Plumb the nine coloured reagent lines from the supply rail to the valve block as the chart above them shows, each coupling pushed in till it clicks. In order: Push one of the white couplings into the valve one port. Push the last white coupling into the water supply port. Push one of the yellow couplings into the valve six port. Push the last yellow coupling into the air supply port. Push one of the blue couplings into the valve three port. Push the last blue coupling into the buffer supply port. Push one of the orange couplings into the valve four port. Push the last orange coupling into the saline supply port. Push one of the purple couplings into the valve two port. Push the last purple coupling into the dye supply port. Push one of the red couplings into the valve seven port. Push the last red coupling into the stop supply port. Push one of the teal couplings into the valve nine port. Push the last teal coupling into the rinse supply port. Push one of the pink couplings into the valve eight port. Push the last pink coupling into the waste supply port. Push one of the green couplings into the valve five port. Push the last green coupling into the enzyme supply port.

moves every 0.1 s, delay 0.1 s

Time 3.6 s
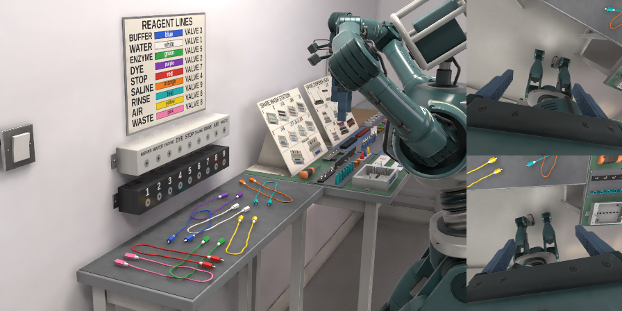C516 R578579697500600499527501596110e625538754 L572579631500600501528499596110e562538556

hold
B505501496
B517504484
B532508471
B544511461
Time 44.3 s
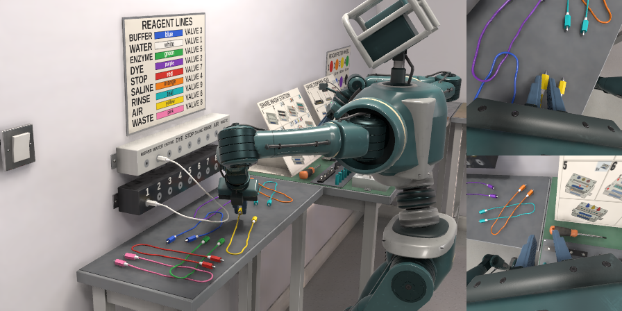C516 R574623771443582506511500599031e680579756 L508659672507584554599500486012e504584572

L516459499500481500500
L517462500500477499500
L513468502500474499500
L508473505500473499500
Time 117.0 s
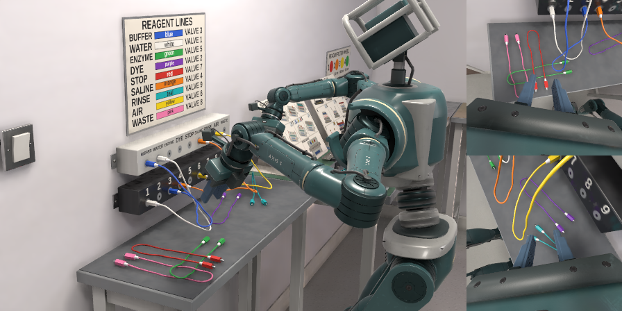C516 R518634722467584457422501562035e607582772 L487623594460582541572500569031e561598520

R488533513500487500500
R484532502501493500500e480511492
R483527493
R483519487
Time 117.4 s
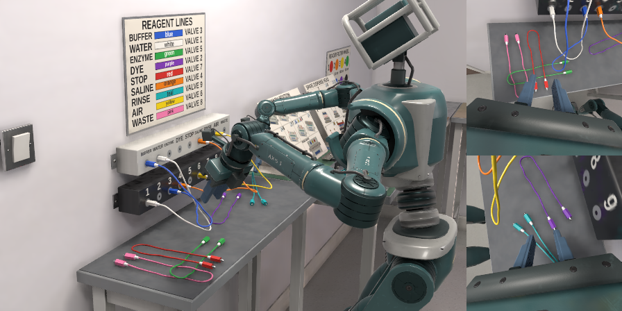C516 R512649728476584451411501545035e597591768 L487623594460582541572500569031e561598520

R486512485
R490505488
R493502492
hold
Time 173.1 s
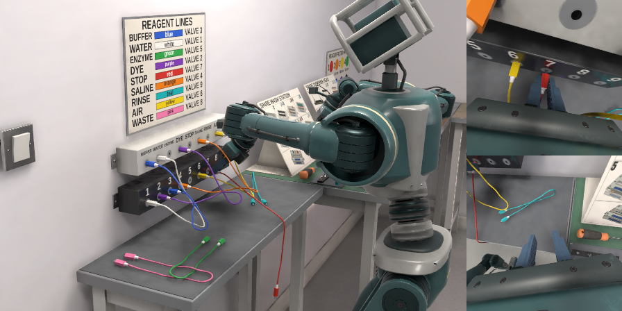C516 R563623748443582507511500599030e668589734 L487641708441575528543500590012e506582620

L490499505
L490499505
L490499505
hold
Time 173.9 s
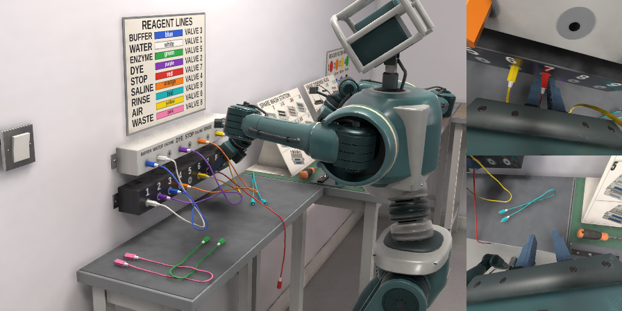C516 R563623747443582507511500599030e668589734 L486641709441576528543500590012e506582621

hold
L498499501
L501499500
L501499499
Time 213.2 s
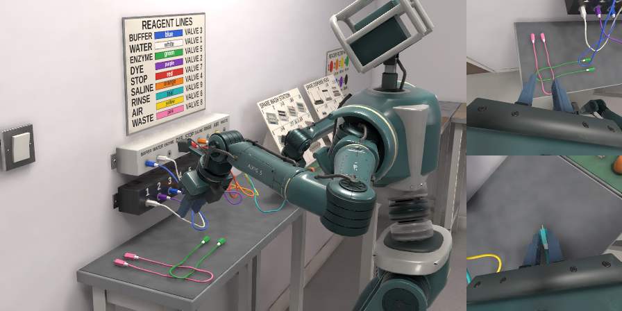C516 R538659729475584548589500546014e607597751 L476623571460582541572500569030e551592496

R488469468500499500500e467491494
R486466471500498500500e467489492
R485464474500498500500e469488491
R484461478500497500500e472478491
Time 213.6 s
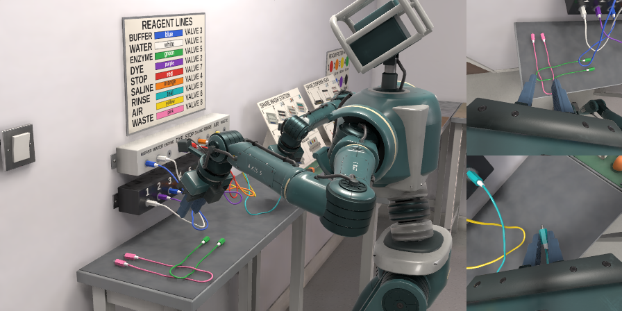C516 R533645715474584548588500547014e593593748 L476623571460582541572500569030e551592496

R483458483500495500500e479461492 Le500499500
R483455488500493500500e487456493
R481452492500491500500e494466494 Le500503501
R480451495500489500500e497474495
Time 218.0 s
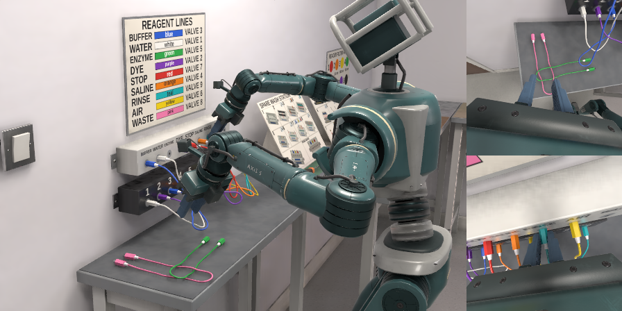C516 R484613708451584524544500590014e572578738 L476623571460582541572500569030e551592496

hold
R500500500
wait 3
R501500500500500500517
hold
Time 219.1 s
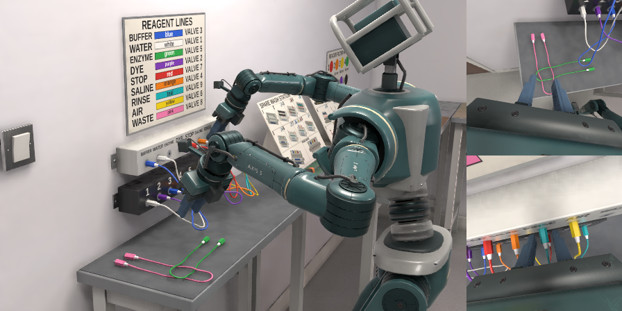C516 R484613708451584524544500590031e573578738 L476623571460582541572500569030e551592496

R506494497
R511490495
R516486493
R523485493
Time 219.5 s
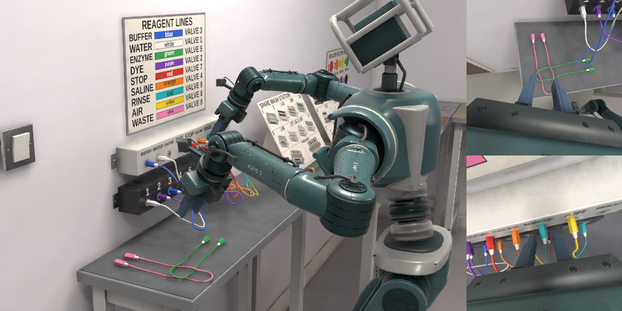C516 R488610706451583524544500590031e575576739 L476623571460582541572500569030e551592496

R530488496500499500500
R536494504500497500500
R539500513500495500500
R542507521500494499500e549506521
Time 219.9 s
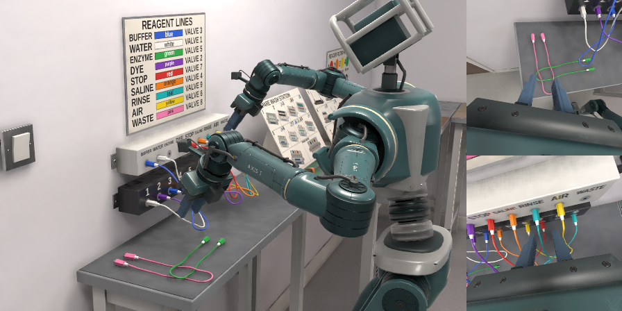C516 R500605706450583523542500591031e582575743 L476623571460582541572500569030e551592496

R543512526500494499500e556508519
R543513529500494500500
R544513530500494500500
R544513530500494500500
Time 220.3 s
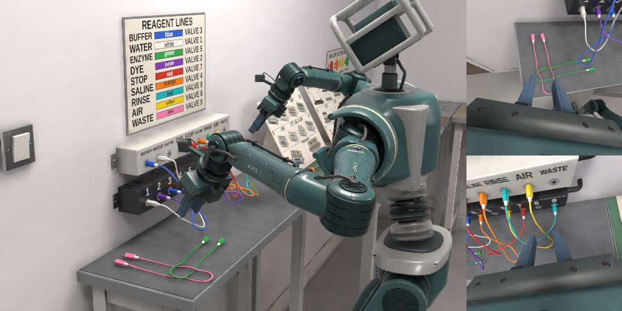C516 R519609717447583519534500594031e606579751 L476623571460582541572500569030e551592496

R543513529500493500500
R543513529500493500500
R543513530500494500500
R543514530500494500500
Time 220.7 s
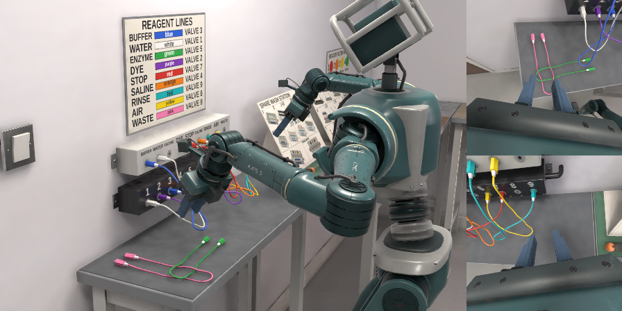C516 R538615730445583513524500597031e637583750 L476623571460582541572500569030e551592496

R542513529500494500500
R538511526500494500500e545502474
R531510522500495500500e534504478
R522507516501497500500
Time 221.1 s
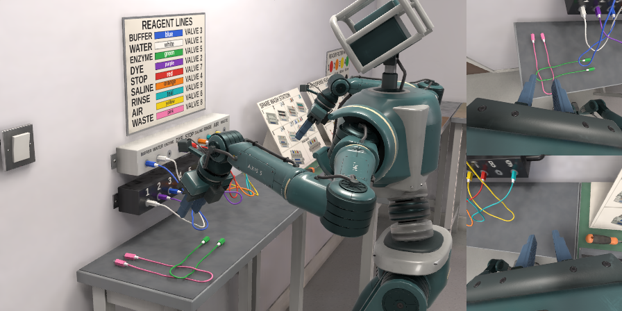C516 R556621743444582508514501599031e662584738 L476623571460582541572500569030e551592496

R514504509501498500500
R506502504
hold
hold
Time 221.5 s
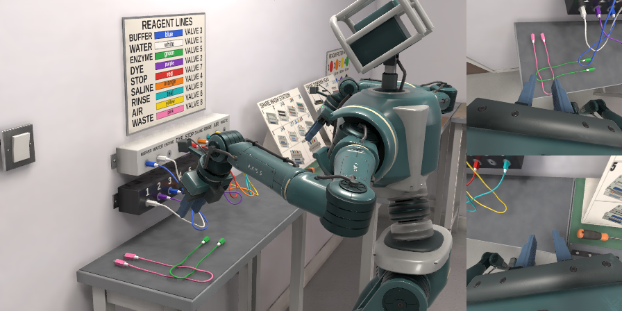C516 R563623748443582506511500599031e669585733 L476623571460582541572500569030e551592496

R500500500
B499499500
B496494500
B490487500
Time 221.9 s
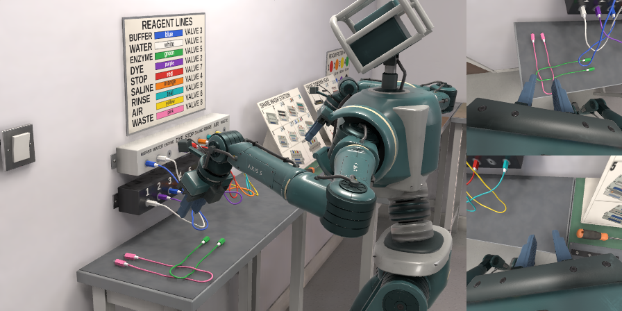C516 R563623748443582507511500599031e669585733 L476623571460582541572500569030e551592496

B484479500
R502500501 B480474500
B479473500
B481476500
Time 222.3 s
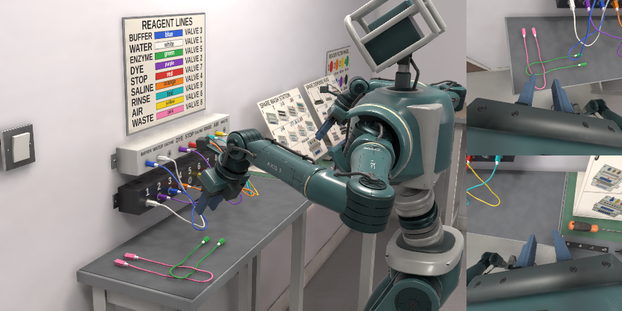C516 R574623753443582507511500599031e678585738 L487623577460582541572500569030e560592501

B486482500
B493491500
hold
hold
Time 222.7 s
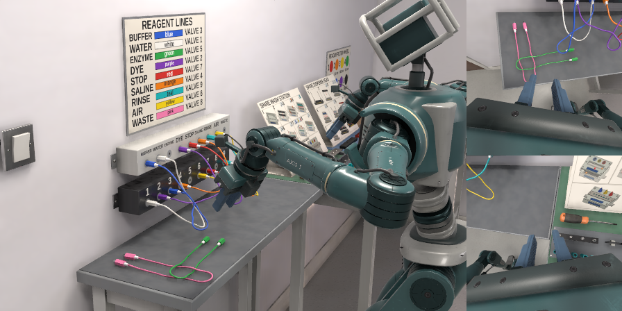C516 R582623757443582506511500599031e688585742 L495623580460582541572500569030e570592506

hold
hold
hold
hold
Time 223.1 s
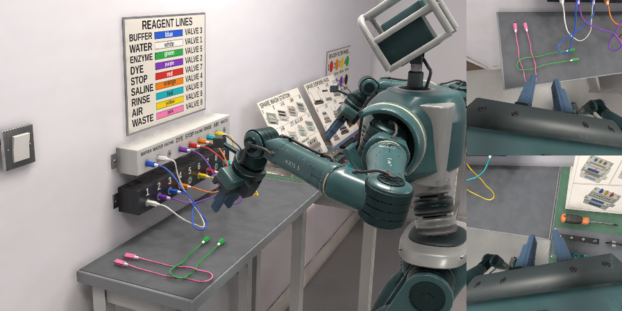C516 R582623757443582507511500599031e687585742 L494623580460582541572500569030e570592505

L499501500
L494502501500499500500
L487505503501498501500
L477510505502497502500
L467514506503495503500
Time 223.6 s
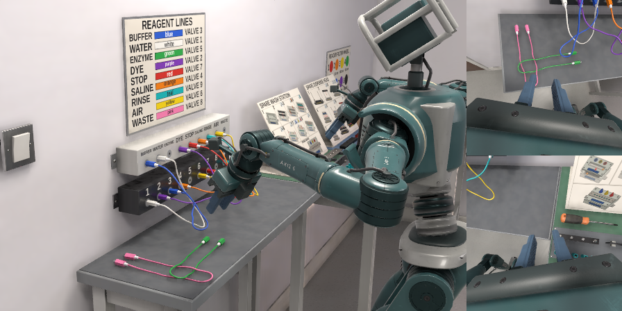C516 R582623757443582507511500599031e687585742 L490625581459581541571500571030e568592506

L458518508503494504500
L452520510503493504500
L450520510503493505500
L450520509504493505500
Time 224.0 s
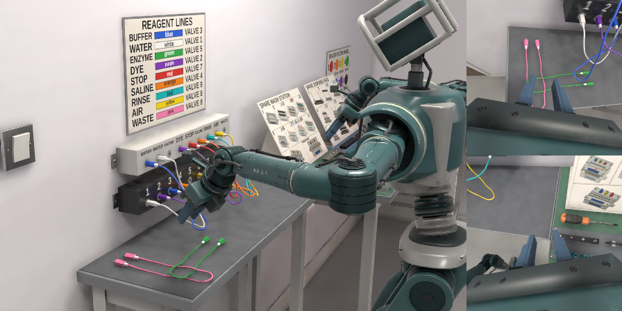C516 R582623757443582507511500599031e687585742 L471633585451577541564500577030e555587510

L450521509504492505500
L450521510503492505500
L453522511502494504500e464497527
L457522511502495504500e467499528
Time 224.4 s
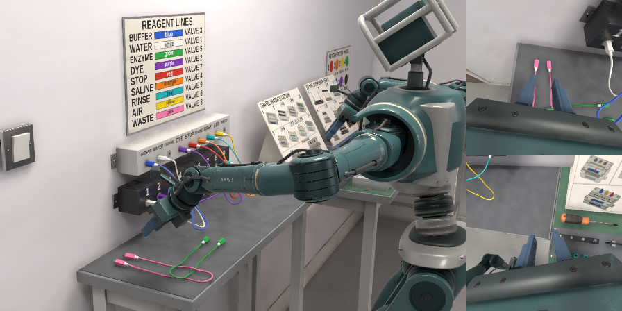C516 R582623757443582507511500599031e687584742 L446644591441571539555499584030e535585522

L464520510e471502527
L472518509500498502500e478503524
L480512507
L488508505
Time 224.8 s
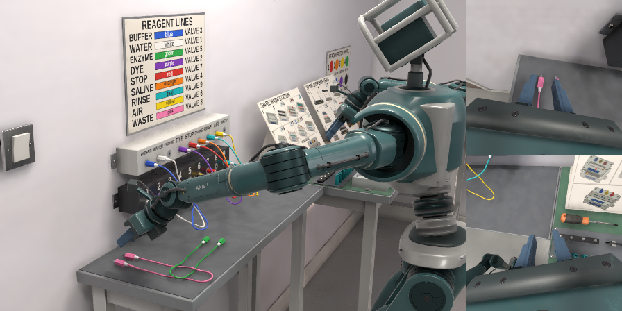C516 R582623757443582507511500599031e687585742 L435652595438569538552500585030e526586531

L495504502
hold
hold
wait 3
L499500499
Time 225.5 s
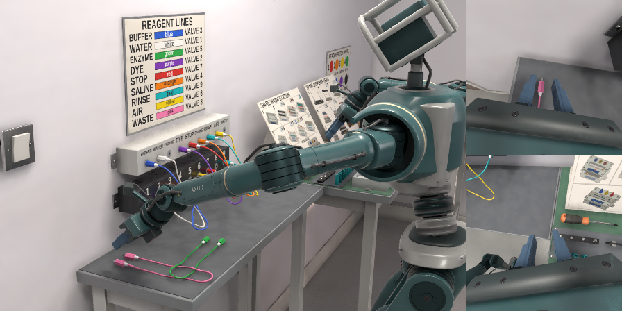C516 R582623757443582507511500599031e687585742 L432653595437568538552500586030e524586534

hold
hold
hold
L500505501501499500500
L501510501
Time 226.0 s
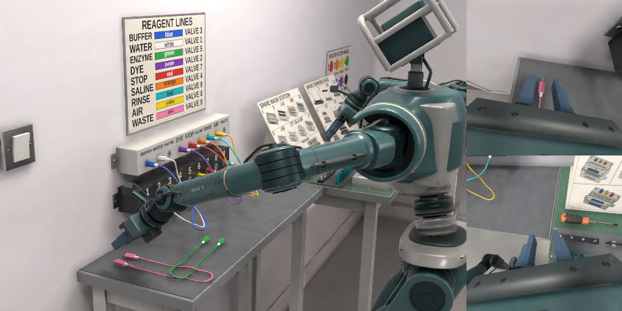C516 R582623757443582507511500599031e687585742 L432653595437568538552500586030e524586534

L501516501500498500500
L501521501500497500500
L500520501500498500500
L500517500
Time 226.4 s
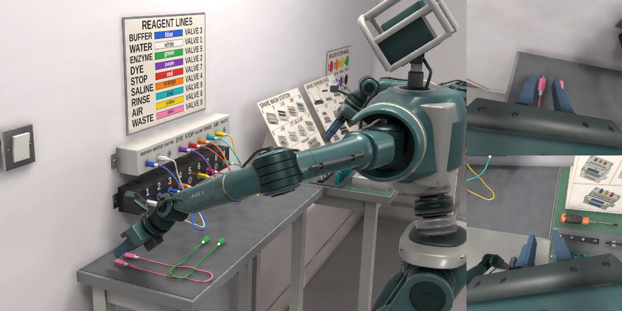C516 R582623757443582507511500599031e687585742 L433660596436568536549500587030e523589536

L500512500
L500508500
hold
hold
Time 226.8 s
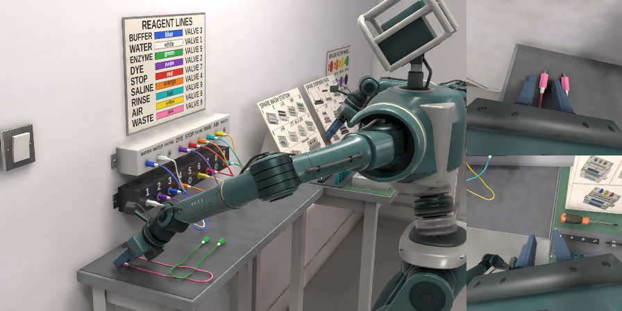C516 R582623757443582507511500599031e687585742 L432666596436568536548500588030e522592537

hold
L500500500500500500470
hold
hold
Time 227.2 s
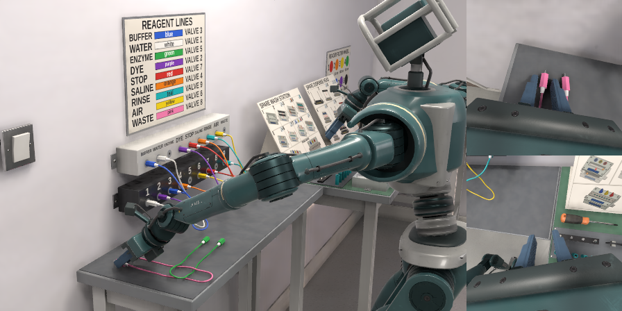C516 R582623757443582507511500599031e687585742 L432666596436568536548500588020e522592537

hold
hold
hold
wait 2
L500496500
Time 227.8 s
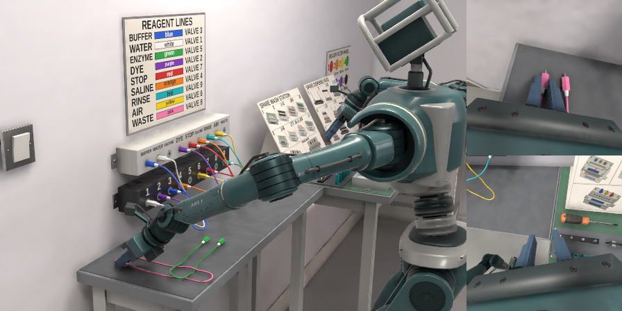C516 R582623757443582507511500599031e687585742 L432666596436568536548500588012e522592537

L500491500
L501483499
L502474499
L505465497499500499500
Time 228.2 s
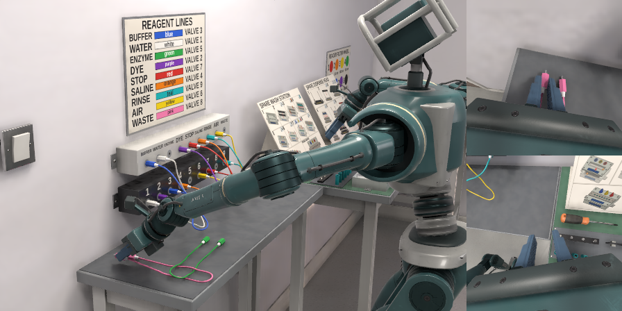C516 R582623757443582507511500599031e687585742 L433661596436568536548500588012e522590536

Re500500501 L510458495498499498500e512483484
L516455492498499498500e517484481
L520455489497499497500
L521455487497499497500
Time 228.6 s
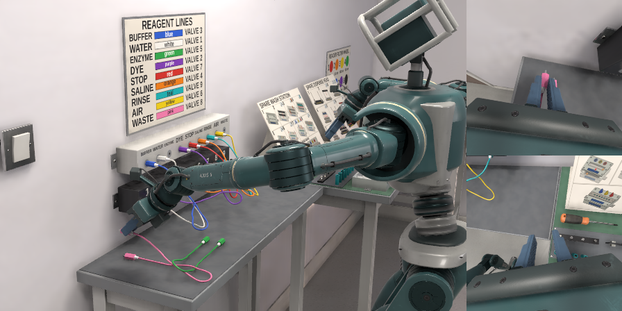C516 R582623757443582507511500599031e687585742 L438642592437571532547501588012e528584529

L522454486497499497500
L522453486497498497500
L521452487496498497500
L519452488496499498500
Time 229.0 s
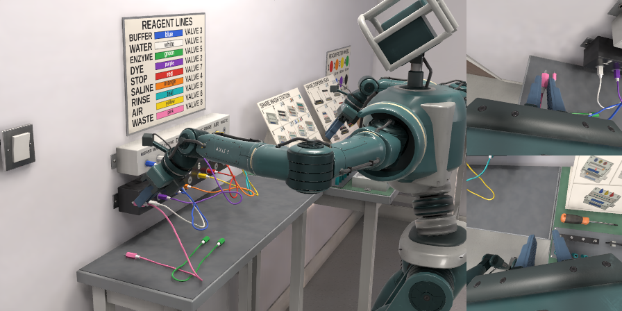C516 R582623757443582507511500599031e687585742 L448621586439575527545504589012e537581521

L517451489497499499500
L516450490498498499500
L514450491497498500500
L511449493497498501500
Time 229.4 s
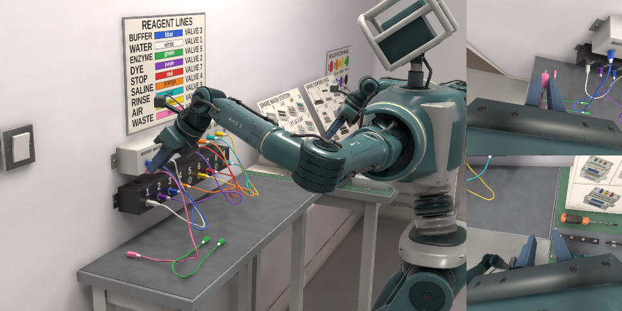C516 R582623757443582507511500599031e687585742 L456599581440576523543507590012e541580518

L508448495498498502500e496486505
L505449496498498503500e494483507
L505451497498499503500e493482509
L504457498498499503500
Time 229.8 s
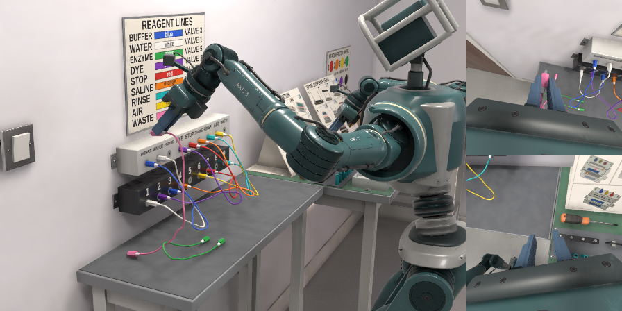C516 R582623757443582507511500599031e687585742 L459576579436575518541512591012e539574520

L503461498498498504500
L502466498498498504500
L502469498499499504500
L502466500499499505500
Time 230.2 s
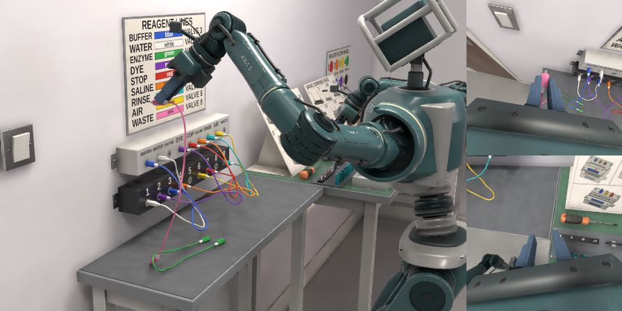C516 R582623757443582507511500599031e687585742 L461559578432572515538517591012e536568524

L502462502499499505500
L503456505500499504500
L505452507501499503500e497472517
L508449511501499503500e499468519
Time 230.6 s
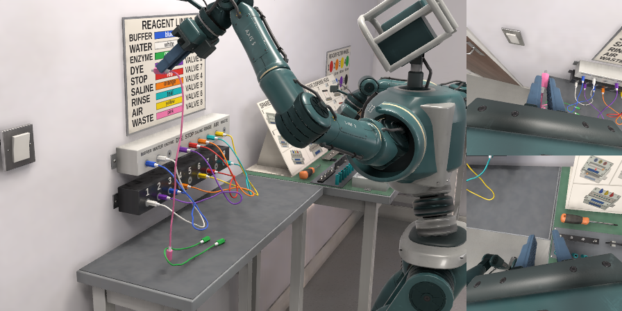C516 R582623757443582507511500599031e687585742 L462541579428567514536519591012e534561529

L510452512501500503500e500470520
L507471508501500502500
L502491503
hold
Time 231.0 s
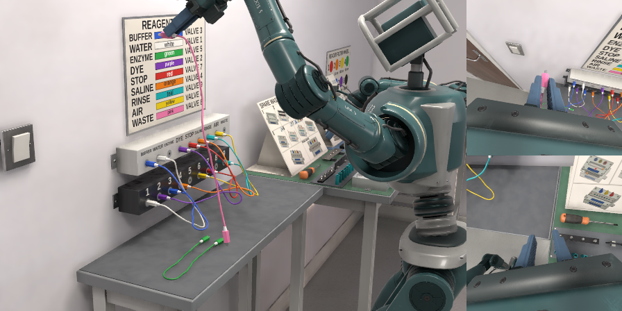C516 R582623757443582507511500599031e687585742 L466525584425565515535519592012e534549536

hold
hold
L500500500
hold
